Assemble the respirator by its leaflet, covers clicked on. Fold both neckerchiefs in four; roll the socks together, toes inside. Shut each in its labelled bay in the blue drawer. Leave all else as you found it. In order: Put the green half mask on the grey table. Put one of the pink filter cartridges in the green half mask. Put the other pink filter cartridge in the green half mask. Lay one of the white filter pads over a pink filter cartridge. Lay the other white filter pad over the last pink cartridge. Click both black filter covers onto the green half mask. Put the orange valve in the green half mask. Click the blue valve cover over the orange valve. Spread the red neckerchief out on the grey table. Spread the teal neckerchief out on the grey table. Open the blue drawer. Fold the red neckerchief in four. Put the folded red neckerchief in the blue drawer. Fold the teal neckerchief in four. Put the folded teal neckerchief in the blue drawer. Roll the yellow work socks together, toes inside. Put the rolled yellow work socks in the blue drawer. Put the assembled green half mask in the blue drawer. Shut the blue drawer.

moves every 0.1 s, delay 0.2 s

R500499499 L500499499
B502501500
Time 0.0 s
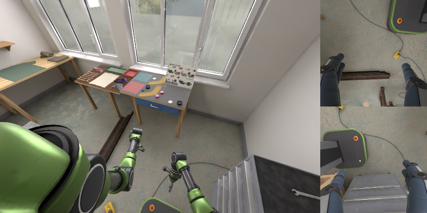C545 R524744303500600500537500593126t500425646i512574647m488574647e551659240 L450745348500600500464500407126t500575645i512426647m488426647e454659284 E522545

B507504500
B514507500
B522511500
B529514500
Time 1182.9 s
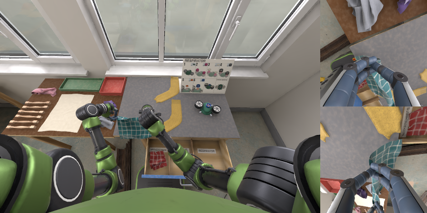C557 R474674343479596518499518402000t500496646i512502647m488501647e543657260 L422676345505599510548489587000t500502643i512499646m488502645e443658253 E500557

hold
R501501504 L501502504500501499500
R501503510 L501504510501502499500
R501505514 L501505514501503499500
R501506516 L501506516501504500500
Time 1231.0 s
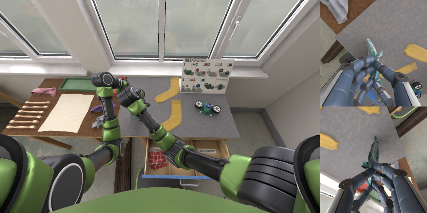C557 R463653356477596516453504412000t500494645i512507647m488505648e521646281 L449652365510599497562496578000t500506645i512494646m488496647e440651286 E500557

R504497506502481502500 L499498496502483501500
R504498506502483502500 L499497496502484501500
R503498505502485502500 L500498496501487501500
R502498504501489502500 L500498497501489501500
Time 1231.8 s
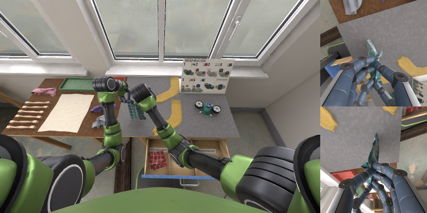C557 R464651360468594510484505401000t500494645i512507647m488505648e526647282 L447651364508600503536494593000t500506645i512494646m488496647e442653280 E500557

hold
hold
hold
hold
hold
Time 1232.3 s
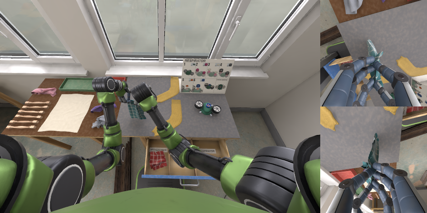C557 R464651360468594510485505401000t500494645i512507647m488505648e526647282 L447651364509600503535494593000t500506645i512494646m488496647e442653280 E500557

R501497499 L501497499
R501494499t500513493i500489495m500486493 L501494500499500500500t500473483i500521489m500524486
R501491499500500499500 L501491500t500473482
R501489499 L502489500
R501489499 L502490499
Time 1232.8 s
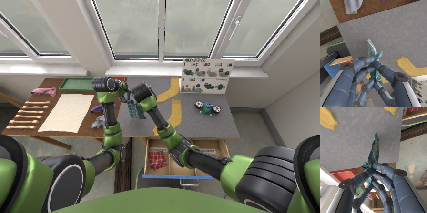C557 R464650360468594510485505401000t500494645i512507647m488505648e526647283 L447650364509600503535494593000t500506645i512494646m488497647e442652282 E500557

R501491499 L501492499
L501494499
R501497499
hold
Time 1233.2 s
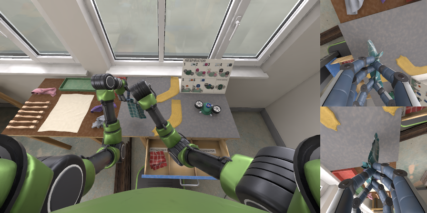C557 R464647360469595510485506401000t500494645i512507647m488505648e524646284 L448648364509600502535495593000t500506645i512494646m488497647e442652283 E500557

hold
hold
hold
B499499500
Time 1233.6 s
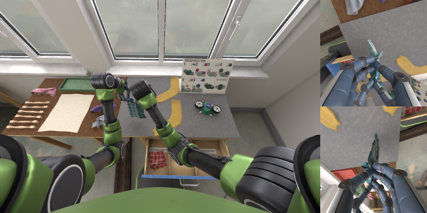C557 R464647360469595510485505401000t500494645i512507647m488505648e524646284 L448647364509600502535495593000t500506645i512494646m488497647e442651284 E500557

B494494500
B485486500
L503498497 B476478500
B467471500
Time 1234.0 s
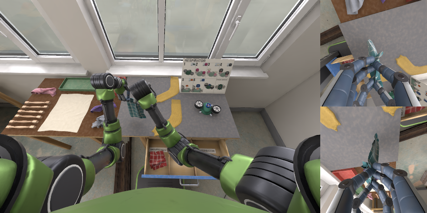C557 R465647359469595510485505401000t500494645i512507647m488505648e527646281 L448648363509600502535495593000t500506645i512494646m488497647e444651281 E500557

B461465499
B456460499
B454458500
B453457500
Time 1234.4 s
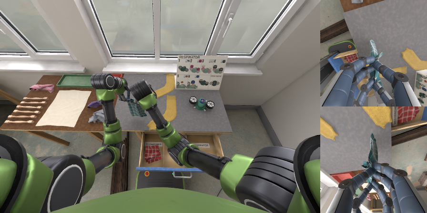C558 R470647347469595510484506401000t500494645i512507647m488505648e532646269 L453647352509600502535495593000t500506645i512494646m488497647e450651269 E500557

B454458499
B457461499
B463466500
B470473500
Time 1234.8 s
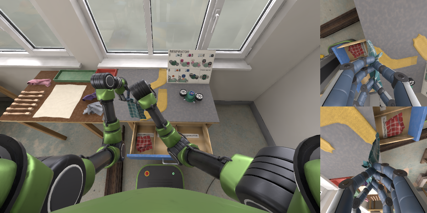C558 R473647351469595510486505401000t500494645i512507647m488505648e537646274 L457647355508600502534495594000t500506645i512494646m488497647e454652273 E500557

B477480500
B486488500
hold
hold
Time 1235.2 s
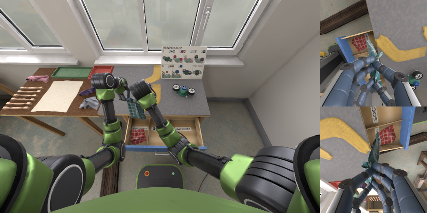C557 R464645354469594510485506401000t500494645i512507647m488505648e525644278 L448645358508600503535495594000t500506645i512494646m488497647e442649278 E500557

B500500500
hold
hold
hold
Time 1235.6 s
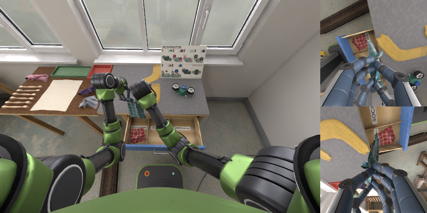C558 R462648355469595510485505401000t500494645i512507647m488505648e523646278 L446648359509600502535495594000t500506645i512494646m488497647e441652278 E500557

hold
hold
hold
hold
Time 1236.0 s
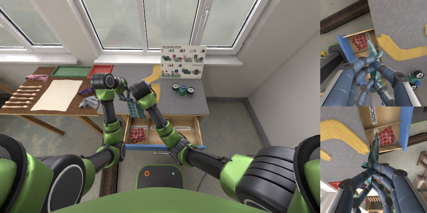C558 R462647354469595510485506401000t500494645i512507647m488505648e523646278 L446648358509600502535495594000t500506645i512494646m488497647e440652278 E500557

hold
hold
hold
hold
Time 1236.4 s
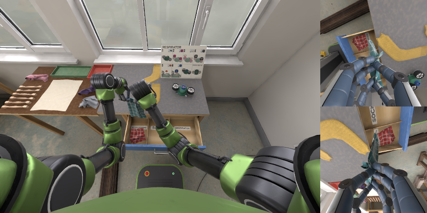C558 R463647354469595510485505401000t500494645i512507647m488505648e523646278 L446648358509600502535495594000t500506645i512494646m488497647e441652278 E500557

hold
hold
hold
hold
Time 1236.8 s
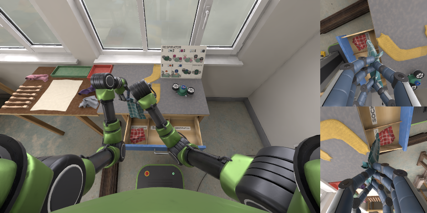C558 R462648354469595510485505401000t500494645i512507647m488505648e523646278 L446648358509600502535495594000t500506645i512494646m488497647e440652278 E500557

hold
hold
hold
hold
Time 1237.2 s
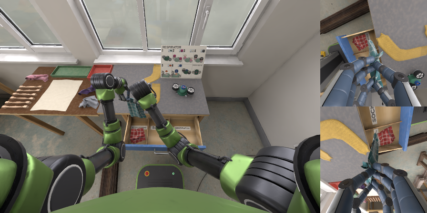C558 R462648354469595510485505401000t500494645i512507647m488505648e523646278 L446648358509600502535495594000t500506645i512494646m488497647e440652278 E500557

hold
hold
hold
hold
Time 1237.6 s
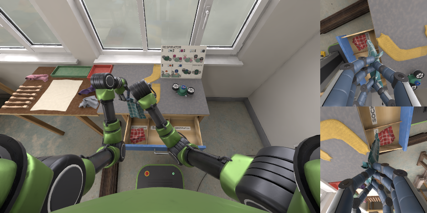C558 R462648354469595510485505401000t500494645i512507647m488505648e523646278 L446648358509600502535495594000t500506645i512494646m488497647e440652278 E500557

hold
R500503499500499500500 L500503499500499500500
R500507500 L500507499
R500513500500498501500 L499512498500498500500
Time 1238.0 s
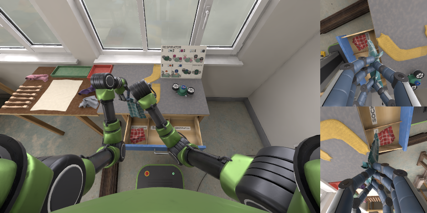C558 R462648354469595510485505401000t500494645i512507647m488505648e523646278 L446648358509600502535495594000t500506645i512494646m488497647e440652278 E500557

R499516500500497501500 L498516498500497501500
R499518500500496501500 L498519498501496501500
R498519500500496501500 L498520498501496501500
R498521500501496502500 L498520497501496501500
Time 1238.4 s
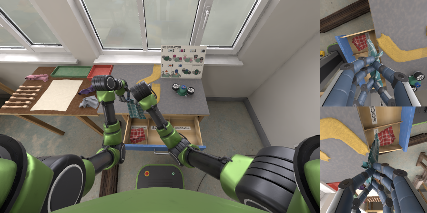C558 R462652354468594509488505401000t500494645i512507647m488505648e525648277 L445652358508600502532495594000t500506645i512494646m488497647e441653274 E500557

R498521500501496502500 L498520497500496500500
R498521500500496501500 L498520498500496500500
R498520501500496501500 L497521498500496501500
R499521501500496501500 L497521498501496501500
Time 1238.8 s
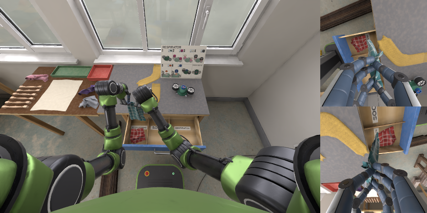C558 R461659355466594508492505400000t500494645i512507647m488505648e527649274 L444659358508600503528495596000t500506645i512494646m488497647e441655268 E500557

R499521501500496501500 L498521497501496501500
R499521501500496501500 L498520498500496500500
R499520501501496501500 L499520498500496500500
R499520501501496501500 L499520500500496500500
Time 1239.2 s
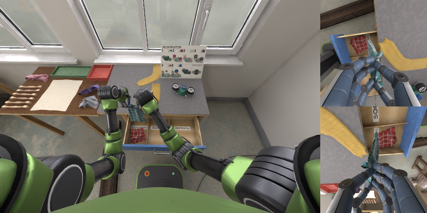C558 R460667355465594506497505400000t500494645i512507647m488505648e529650273 L443667357507600504523495597000t500506645i512494646m488497647e442656263 E500557

R500520502500496501500 L500521500501496501500
R501521503500496501500 L501521500500496501500
R501521503500497500500 L501521500500496500500
R502521503501497500500 L501520501500497500500
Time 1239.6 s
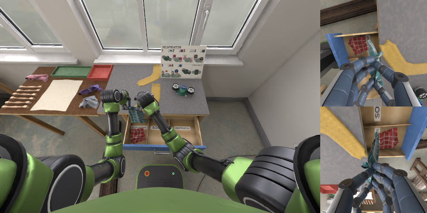C558 R459674356464593504502505400000t500494645i512507647m488505648e531651272 L443674357506600504519495598000t500506645i512494646m488497647e442657260 E500557

R501519504501497500500 L501520502501497500500
R501518505 L501518503
R501516505 L501516505
R501512505 L501512505
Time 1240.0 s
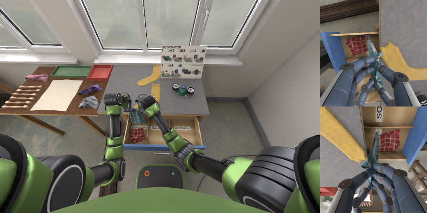C558 R459682358464593503506505400000t500494645i512507647m488505648e532651272 L443682358506600504515495599000t500506645i512494646m488497647e442657258 E500557

R501509504 L501509504
R501505502 L501505502
hold
L501500500500500500500
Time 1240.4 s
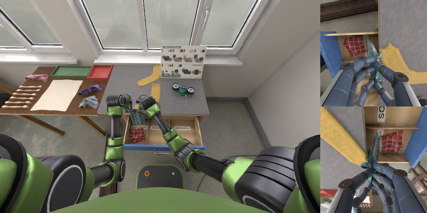C558 R460685359464593503506505400000t500494645i512507647m488505648e532651272 L443686360506600505515495599000t500506645i512494646m488497647e442657258 E500557

hold
hold
hold
hold
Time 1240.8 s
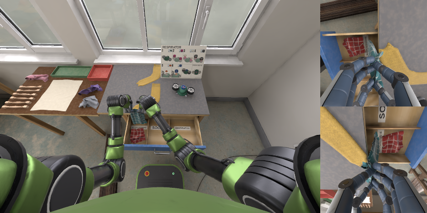C558 R460686360464593503506506400000t500494645i512507647m488505648e532651272 L443686360506600505515495599000t500506645i512494646m488497647e442657258 E500557

hold
hold
hold
hold
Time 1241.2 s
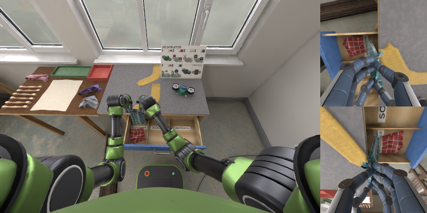C558 R460686360464593503506506400000t500494645i512507647m488505648e532651272 L443686360506600504515495599000t500506645i512494646m488497647e442657258 E500557

R500503499 L500502499
R500506500 L500506499
R500511499499500500500 L499511499
R500513498 L499514498
R500513493 L499513493
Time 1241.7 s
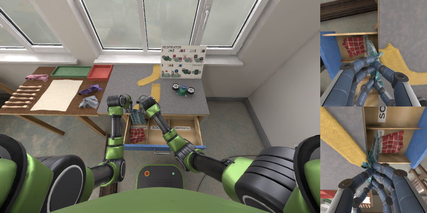C558 R459687360464593503506506400000t500494645i512507647m488505648e532651272 L443687360506600504515495599000t500506645i512494646m488497647e442657258 E500557

R499511488 L500510487
R500508483 L500508483
R500506481 L500506481500500501500
R500504480 L500504481499500501500
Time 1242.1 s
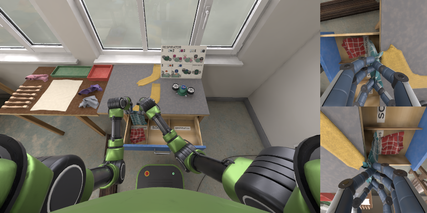C558 R459692357464593502506505400000t500494645i512507647m488505648e533652270 L442692358506600504515495599000t500506645i512494646m488497647e443658253 E500557

R500503480499500500500 L500502480
R500501480 L500501480498500500500
R500500480498499500500 L500501480
R500500480 L500501480498500500500
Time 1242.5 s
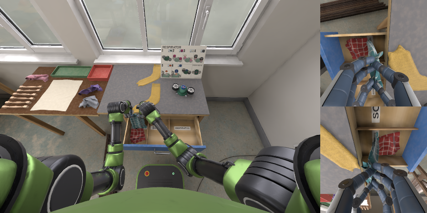C558 R459693351464593502506504400000t500494645i512507647m488505648e535654266 L442693352506600504515496599000t500506645i512494646m488497647e443658248 E500557

R499500480498500500500 L500500479498500501500
R499501479498500500500 L500500479
R500501480498500500500 L500500480498500500500
R500500482498500500500 L500500482498500500500
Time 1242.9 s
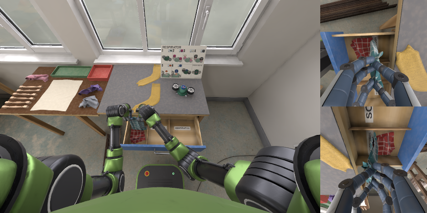C558 R459694344464593500506502400000t500494645i512507647m488505648e537655262 L442694345505600501515498599000t500506645i512494646m488497647e443658242 E500557

R500500483 L500500484
R500500486 L500500486
R500500489499500500500 L500500489499499500500
L500500493
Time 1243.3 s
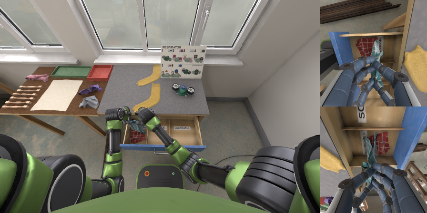C558 R458694338465593498506500400000t500494645i512507647m488505648e538656260 L442694339505600500515499599000t500506645i512494646m488497647e444658238 E500557

hold
hold
hold
hold
